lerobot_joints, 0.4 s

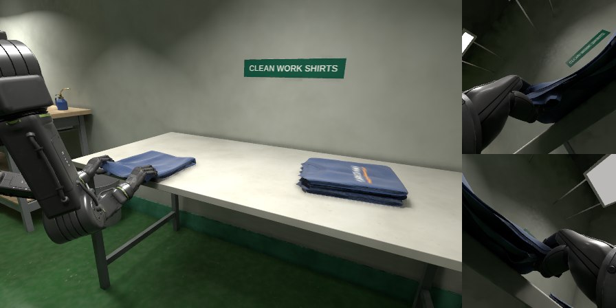R joints 5 15 -47 79 -112 -60 124, 518 -97 33, 95 -10 -31, 31 -1 95, 4, tips 14 35 102, 18 51 105, 4 51 105, -11 47 103, -24 48 92. L joints 4 21 -46 82 -113 -56 132, 516 124 33, 95 0 -31, -31 -1 -95, 3, tips 14 -37 102, 17 -53 105, 3 -53 105, -11 -49 102, -23 -49 92. Torso joints 752. Base. Camera -163 -782 408, 85 43 -30, 45 -89 1
{"right_j1.pos": 5.2, "right_j2.pos": 14.6, "right_j3.pos": -47.0, "right_j4.pos": 78.5, "right_j5.pos": -111.5, "right_j6.pos": -60.2, "right_j7.pos": 124.4, "right_grip.pos": 5, "right_thumb_x.pos": 13.8, "right_thumb_y.pos": 34.6, "right_thumb_z.pos": 102.3, "right_index_x.pos": 17.6, "right_index_y.pos": 51.4, "right_index_z.pos": 105.3, "right_middle_x.pos": 3.6, "right_middle_y.pos": 51.1, "right_middle_z.pos": 104.8, "right_ring_x.pos": -11.0, "right_ring_y.pos": 47.2, "right_ring_z.pos": 103.0, "right_little_x.pos": -23.6, "right_little_y.pos": 47.9, "right_little_z.pos": 91.8, "left_j1.pos": 4.0, "left_j2.pos": 21.1, "left_j3.pos": -46.1, "left_j4.pos": 82.0, "left_j5.pos": -112.9, "left_j6.pos": -56.1, "left_j7.pos": 131.8, "left_grip.pos": 4, "left_thumb_x.pos": 14.3, "left_thumb_y.pos": -36.8, "left_thumb_z.pos": 101.7, "left_index_x.pos": 17.5, "left_index_y.pos": -52.8, "left_index_z.pos": 105.4, "left_middle_x.pos": 3.3, "left_middle_y.pos": -52.5, "left_middle_z.pos": 104.6, "left_ring_x.pos": -11.0, "left_ring_y.pos": -48.8, "left_ring_z.pos": 102.5, "left_little_x.pos": -23.4, "left_little_y.pos": -49.1, "left_little_z.pos": 91.9, "t1.pos": 752.3, "forward.pos": 0.0, "left.pos": 0.0, "turn_left.pos": 0.0}

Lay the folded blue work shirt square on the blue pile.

{"right_j1.pos": 3.3, "right_j2.pos": 16.0, "right_j3.pos": -43.4, "right_j4.pos": 89.0, "right_j5.pos": -104.8, "right_j6.pos": -52.6, "right_j7.pos": 113.7, "right_grip.pos": 0, "right_thumb_x.pos": 14.6, "right_thumb_y.pos": 48.2, "right_thumb_z.pos": 96.1, "right_index_x.pos": 17.0, "right_index_y.pos": 39.7, "right_index_z.pos": 101.2, "right_middle_x.pos": 3.9, "right_middle_y.pos": 46.8, "right_middle_z.pos": 102.9, "right_ring_x.pos": -10.9, "right_ring_y.pos": 46.1, "right_ring_z.pos": 102.6, "right_little_x.pos": -23.5, "right_little_y.pos": 48.7, "right_little_z.pos": 91.8, "left_j1.pos": 0.5, "left_j2.pos": 22.0, "left_j3.pos": -39.7, "left_j4.pos": 95.3, "left_j5.pos": -100.2, "left_j6.pos": -44.5, "left_j7.pos": 116.1, "left_grip.pos": 0, "left_thumb_x.pos": 14.5, "left_thumb_y.pos": -48.5, "left_thumb_z.pos": 96.6, "left_index_x.pos": 17.0, "left_index_y.pos": -40.8, "left_index_z.pos": 101.4, "left_middle_x.pos": 3.6, "left_middle_y.pos": -48.0, "left_middle_z.pos": 102.6, "left_ring_x.pos": -10.8, "left_ring_y.pos": -48.1, "left_ring_z.pos": 102.6, "left_little_x.pos": -23.3, "left_little_y.pos": -49.8, "left_little_z.pos": 92.0, "t1.pos": 752.3, "forward.pos": 0.0, "left.pos": 0.0, "turn_left.pos": 0.0}
